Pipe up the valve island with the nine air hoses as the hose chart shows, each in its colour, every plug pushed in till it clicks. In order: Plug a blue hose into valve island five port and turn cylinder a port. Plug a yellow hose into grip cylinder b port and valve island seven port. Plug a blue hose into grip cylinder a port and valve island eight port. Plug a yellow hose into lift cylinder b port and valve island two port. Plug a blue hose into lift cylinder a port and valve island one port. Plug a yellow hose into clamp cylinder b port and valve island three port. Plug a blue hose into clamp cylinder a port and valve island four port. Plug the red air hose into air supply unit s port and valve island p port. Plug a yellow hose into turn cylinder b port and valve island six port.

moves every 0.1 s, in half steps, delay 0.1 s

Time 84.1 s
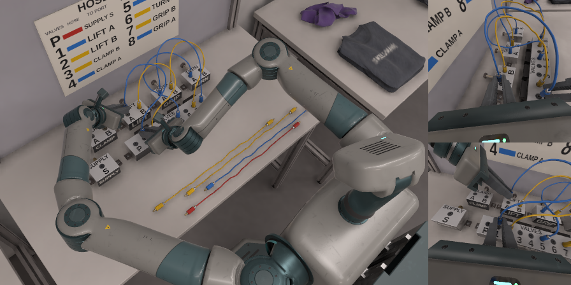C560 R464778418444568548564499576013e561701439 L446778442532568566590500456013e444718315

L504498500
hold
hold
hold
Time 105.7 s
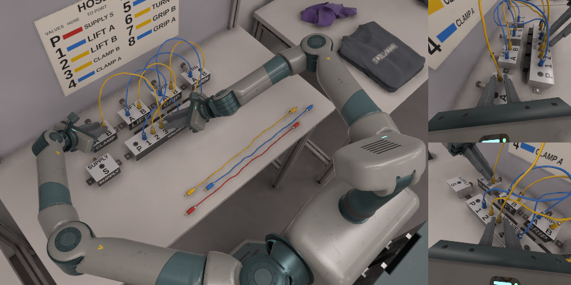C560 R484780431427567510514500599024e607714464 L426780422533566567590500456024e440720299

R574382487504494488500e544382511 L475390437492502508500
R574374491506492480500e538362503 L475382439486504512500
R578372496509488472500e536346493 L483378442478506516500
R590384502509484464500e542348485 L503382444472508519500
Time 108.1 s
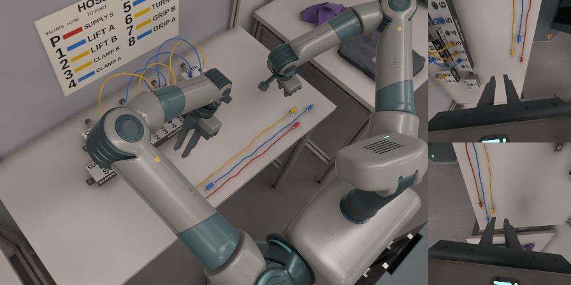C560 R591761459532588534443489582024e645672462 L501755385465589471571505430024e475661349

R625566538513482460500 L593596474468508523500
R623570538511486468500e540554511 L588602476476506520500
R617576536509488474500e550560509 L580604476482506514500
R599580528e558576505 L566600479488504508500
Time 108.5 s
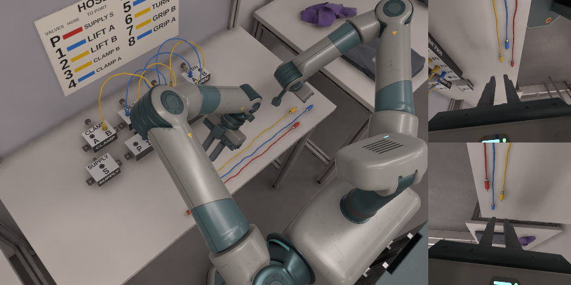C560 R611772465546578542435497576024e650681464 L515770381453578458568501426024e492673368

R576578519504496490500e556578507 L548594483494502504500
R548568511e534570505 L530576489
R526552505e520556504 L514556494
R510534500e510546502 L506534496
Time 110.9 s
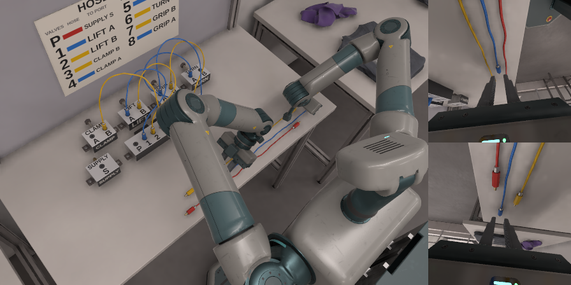C560 R623792469550574545433500574024e657699466 L523792379450575455567500426024e498691376

R500536496 L500536496e490550502
L500522496
R500510496
hold
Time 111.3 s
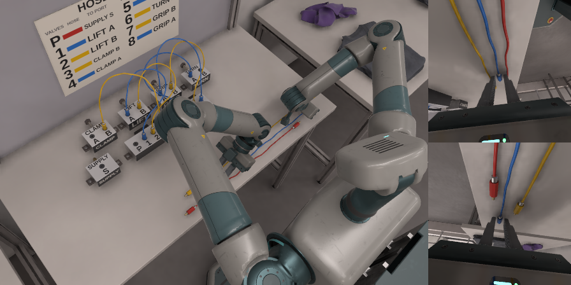C560 R623797469550574545433500574024e655701466 L523797379450574455567500426024e496697376

R500500498500498500476 L500502498500500500476
hold
hold
hold
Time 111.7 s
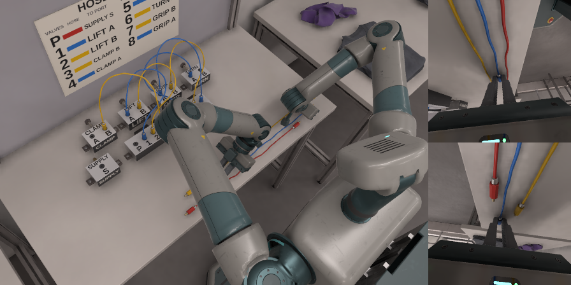C560 R623798469550574545433500574013e655701466 L523798379450574455567500426013e496697376

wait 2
R496480494 L504484500
R490460490 L506466504
R486428488500502502500 L510434506502500498500
R486402486500504506500 L512408506504498496500
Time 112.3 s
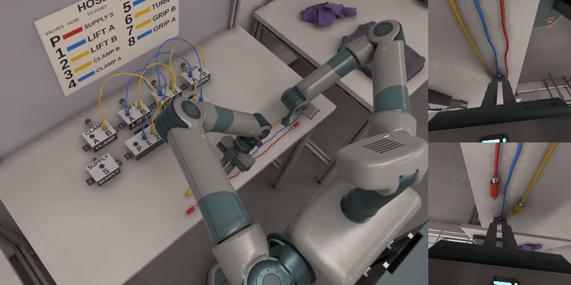C560 R623796469549574545432500574013e655700466 L523796379450574455567500426013e496696376

R488378488500510512500e546436483 L510386506508498492500
R490364492500514518500e567432475 L508372502510496486500
R488360494499520526500e577436468 L502366502514494478500
R486362494497524532500e583450464 L496366500517492472500
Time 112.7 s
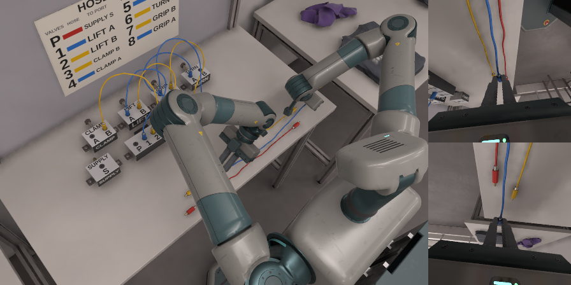C560 R621779467547577543435496576013e662692464 L525781381454578458567500426013e493684372

R476372492497528536500e573458465 L484372504517490468500
R466382489495530538500e555466471 L472378507519488466500
R448398485495532538500e528466481 L452390513519488464500
R430412483495532540500e506466488 L434402519519486462500
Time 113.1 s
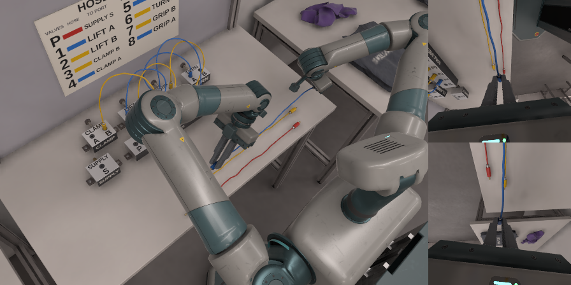C560 R617757466535587535450486586013e675683457 L523758382471589465571495430013e477668354

R412430478497532540500e484464498 L412424522519486462500
R398446476497532540500e468466503 L397442526519484462500
R388464476497532540500e456470509 L389464526519484464500
R380478474497532540500e448478513 L387480526519484466500
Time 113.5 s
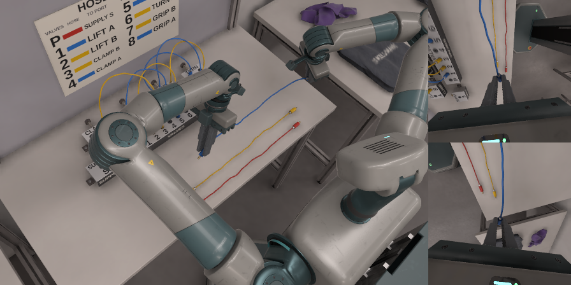C560 R603746463522594528470479593013e671677457 L510746386493596473575487435013e461669336

R374488474497532542500e444480513 L387490528521482468500
R371494471497532542500 L387496528523482470500
R369496471499532542500 L391498530525480472500
R367496469499530542500 L393498530527482475500
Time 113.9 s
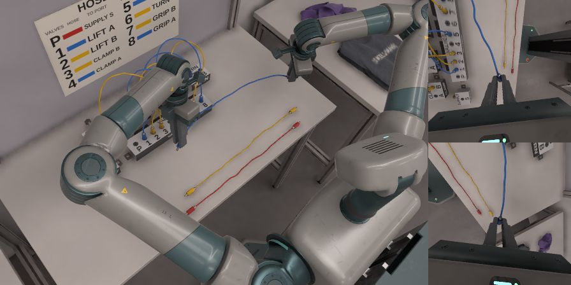C560 R584745460506597524492476597013e662674459 L492744391513598483577480440013e450676321

R367498467501530542500 L397498532528480479500
R365498465501530544500e426492513 L401500536530480481500e469540439
R363498461501530544500e420490510 L405500538532480483500
R361498459503530544500 L409500540534482483500
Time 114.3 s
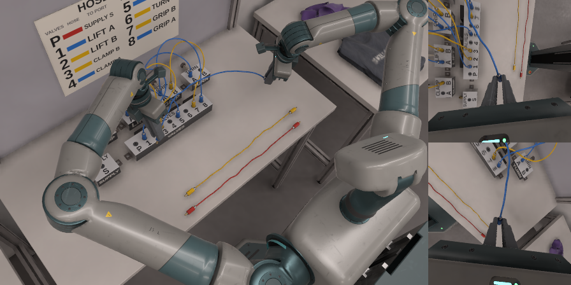C560 R563744455488596525514476596013e651672461 L476745396526597500581478445013e445683311

R363498457503530544500 L413498542536482485500
R363500457503528544500 L415498542538482487500
R365500459503528544500e402506506 L415498540540484491500
R367498461505528544500e394508502 L415498540542484493500
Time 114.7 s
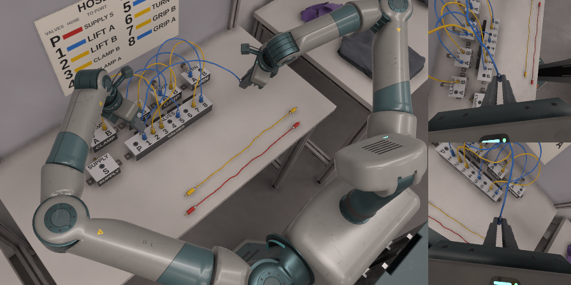C560 R544744450474592529532480593013e639672462 L464745402533593518584480449013e442688305

R371498463505528546500e396514500 L413498536544486493500
R373498465507526546500 L409498534546486495500
R369500469507526546500 L399502534546486495500
R365504469507524544500 L391506534546488497500
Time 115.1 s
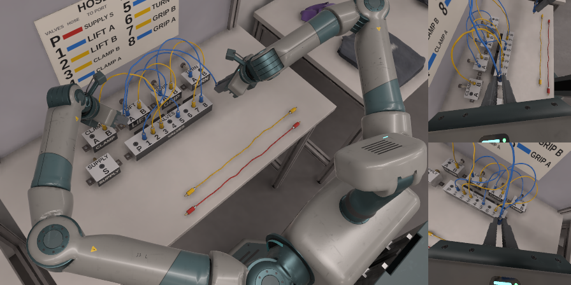C560 R523744444458583537550487586013e623673462 L450745408534584541587488452013e440696297

R361518471505522538500e364550481 L383522532542490497500
R365534473505518532500e364558475 L381540530536492499500
R376562478504512524500e378568476 L391566526526494499500
R394586482504506516500e392580476 L408588520516496500500
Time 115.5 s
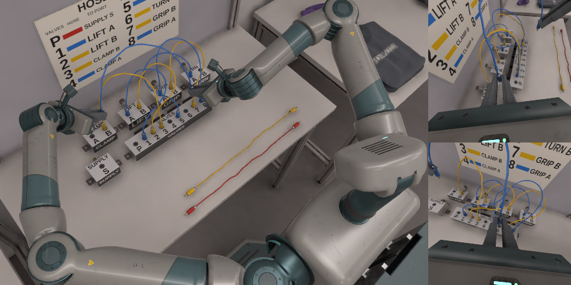C560 R501747440447572545562496578013e603679460 L432747414534572561589496455013e439706293

R424606489e418588482 L434604515
R450616491e436590485 L460612511
R474610495e456586489 L480604506
R490598498e472576493 L492592502
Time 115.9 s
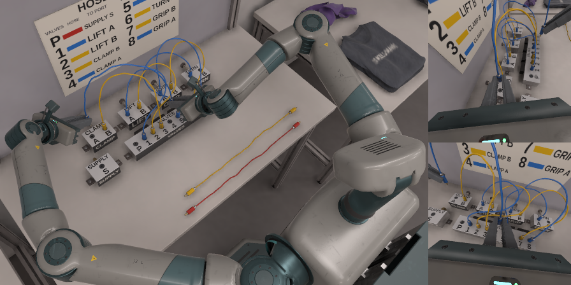C560 R486764437444568548565500576013e586695456 L419765417533567566590499456013e440718298

R498576498e486560498 L498570500
R502556498e490542498 L502550498
R504534500e494528498 L504530500
R504516500 L504514500
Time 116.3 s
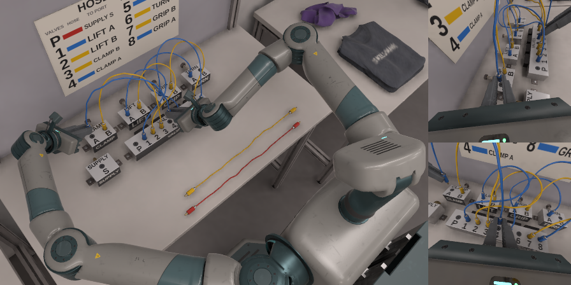C560 R485776437444568548564500577013e585702456 L418776417533567566590500456013e441723300

hold
hold
R502498500
hold
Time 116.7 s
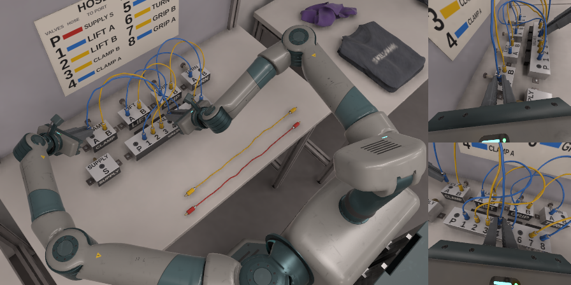C560 R485778437444568547564500577013e585703456 L418778417533567566590500456013e441723300

hold
hold
hold
R504498502 L506496500
L508494502
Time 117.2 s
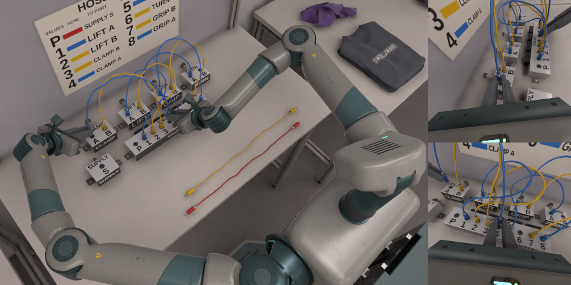C560 R485778437444568547564500577013e585703456 L418778417533568566590500456013e441723300

R506498502
hold
hold
hold
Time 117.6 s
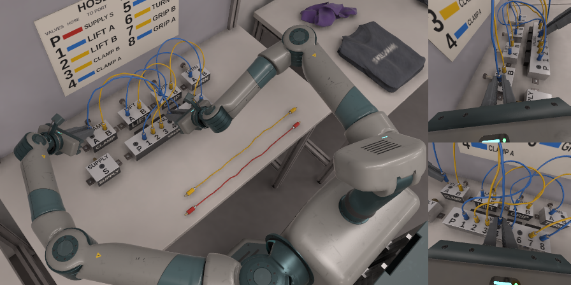C560 R485778437444568547564500577013e585703456 L418778417533568566590500456013e441723300

R504506500500502502500 L502506500502500500500
R504514498 L502514500504500500500
R504520498 L502520500
R504520498 L502518500
R504518500500500502500 L502516500
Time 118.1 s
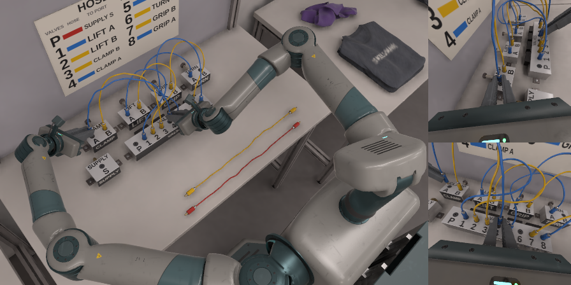C560 R485780437444567548565500576013e585705456 L418780417533567567590500456013e441725300

R504516500 L504516498
R502518500 L504516498
R502520500 L502518498
R504526500 L504524500
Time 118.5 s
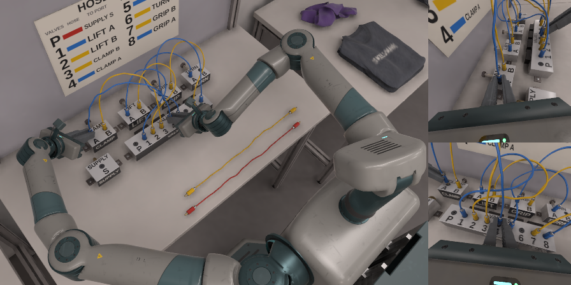C560 R485783437443567548565501576013e585708456 L418783417533566567590500456013e442727300

R504532500e494522496 L504532500
R504540500e494522496 L504538500
R504542500 L504542500
R502542500 L504542500
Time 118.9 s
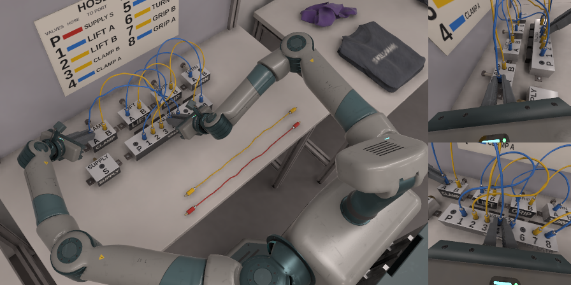C560 R485784437442565549565501576013e585710456 L418784417533565569590501456013e442729300

R504534500496500494500
hold
hold
R504534500
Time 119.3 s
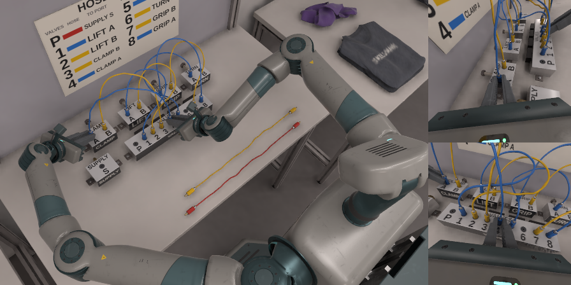C560 R485785437441564550565501576013e584711456 L418785417533564570590501456013e443730301

hold
R504532500 L504530500
R504520500 L504520500
R504508500 L504508500
R504502500 L504500500
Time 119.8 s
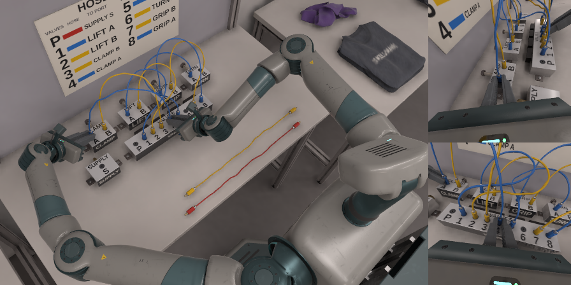C560 R485785437441564550565500576013e584711456 L418785417533564569590501456013e443730301

R504496500 L504496500
hold
L504494498
hold
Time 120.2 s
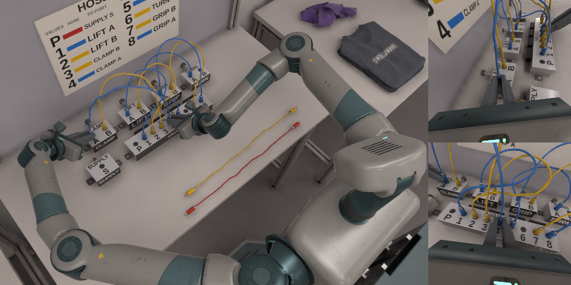C560 R485785437443567548565500576013e585710456 L418785417533566567590500456013e442729301

hold
hold
hold
hold
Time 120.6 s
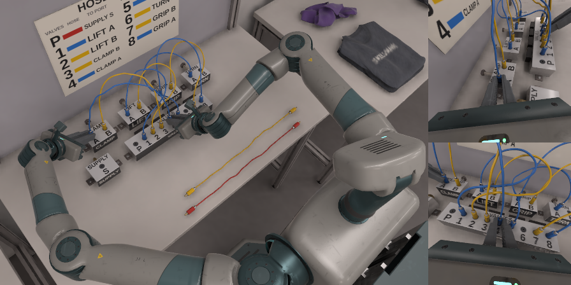C560 R485785437443567548565501576013e585710456 L418785417533566567590500456013e442728300

hold
hold
hold
L504496498
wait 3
R506496498500500500511 L504496498500500500511
hold
hold
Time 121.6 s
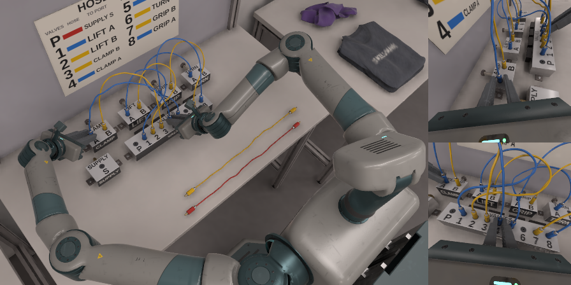C560 R485785437443567548565501576024e585710456 L418785417533566567590500456024e442728300

R502498500
R502496498 L502498498
R512486490 L496486488
R524468480 L491466472
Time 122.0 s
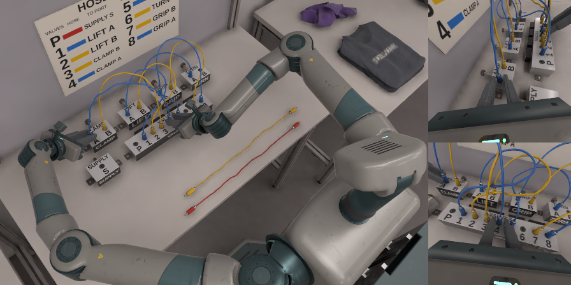C560 R486785437443567548565501576024e585709456 L418785417533566567590500456024e442728300

R541444469 L481440454
R551420461500500498500 L475416441498500502500
R557398455500496492500e512418502 L471394435494502506500
R557384455502490484500e516392500 L473378435488504510500
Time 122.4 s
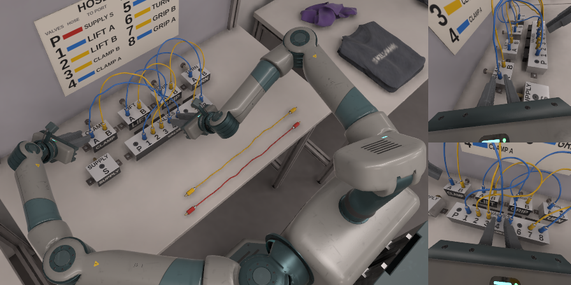C560 R491776432443567548565500576024e587706457 L415776410532567567590501456024e440724295

R557376457503484474500e518374494 L479372438480506514500
R559378463501478466500e528370491 L489372438474506517500
R563388471501474460500e538376491 L511384440470508521500
R570404479499472456500e548386491 L531402441468508523500
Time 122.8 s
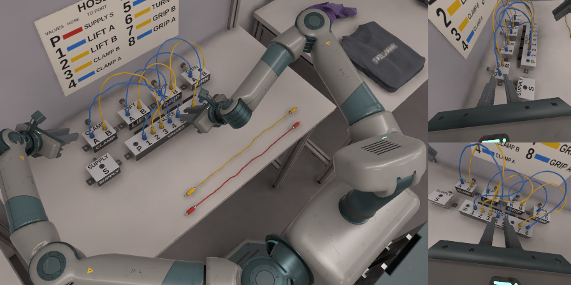C560 R500758426449574544557491582024e590688457 L411757401529575559589502454024e438712289

R582424490499472454500 L557426443465508525500
R592440498499470454500 L575446445465508525500
R600458508499470454500 L589464448465508525500
R606474514499470456500 L597478452467508525500
